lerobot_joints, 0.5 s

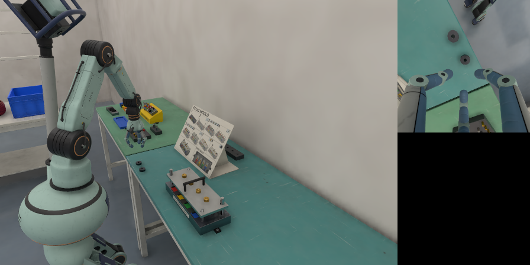R joints -41 22 118 -10 35 -72, 306 275 124, 1 -1 -100, -50 87 -1, 48, tips 0 -32 146, 28 16 146, -27 16 147. Torso joints 280. Base. Camera -39 -1084 765, 44 81 -39, 88 -48 -2
{"j1.pos": -40.8, "j2.pos": 22.0, "j3.pos": 118.1, "j4.pos": -9.6, "j5.pos": 34.7, "j6.pos": -71.6, "grip.pos": 33, "thumb_x.pos": 0.0, "thumb_y.pos": -31.8, "thumb_z.pos": 146.4, "index_x.pos": 27.7, "index_y.pos": 16.0, "index_z.pos": 146.4, "middle_x.pos": -27.3, "middle_y.pos": 15.8, "middle_z.pos": 146.7, "t1.pos": 280.1, "forward.pos": 0.0, "left.pos": 0.0, "turn_left.pos": 0.0}

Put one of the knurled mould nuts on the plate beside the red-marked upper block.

{"j1.pos": -40.9, "j2.pos": 21.7, "j3.pos": 118.6, "j4.pos": -9.7, "j5.pos": 34.5, "j6.pos": -71.4, "grip.pos": 34, "thumb_x.pos": 0.0, "thumb_y.pos": -31.9, "thumb_z.pos": 146.4, "index_x.pos": 27.8, "index_y.pos": 16.1, "index_z.pos": 146.3, "middle_x.pos": -28.4, "middle_y.pos": 16.3, "middle_z.pos": 146.5, "t1.pos": 280.3, "forward.pos": -17.4, "left.pos": -8.2, "turn_left.pos": 0.0}
